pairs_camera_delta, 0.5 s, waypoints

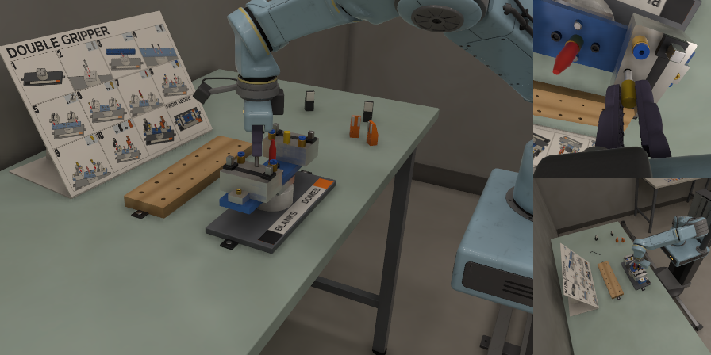R -17 -55 1000, -2 89 45, 4 45 -89, 12. Base. Camera 549, 2 -89 -45

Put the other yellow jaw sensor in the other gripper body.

position x=+0 y=+7 z=+3 grip=-12 | base forward=+0 left=+0 turn_left=+0.0
